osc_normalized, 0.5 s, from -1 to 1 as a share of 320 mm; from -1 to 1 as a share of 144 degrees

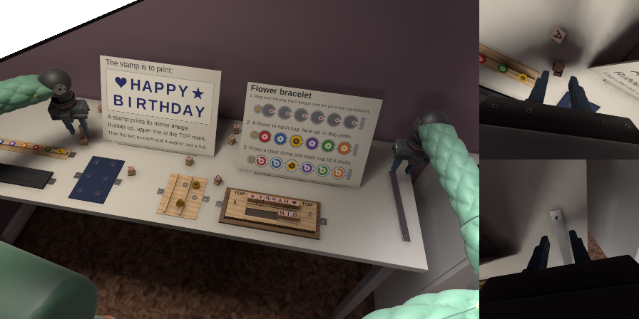R 841 -666 866, 0 0 -100, 12 -99 0, 36. L 720 438 870, 0 0 -100, 34 -94 0, 36. Camera 58 -281 1724, 62 13 -78, 24 -97 3

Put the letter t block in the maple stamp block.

[0.000, 0.000, 0.000, 0.000, 0.000, 0.000, 0.35, 0.000, 0.003, -0.124, 0.000, 0.000, 0.000, 0.35]
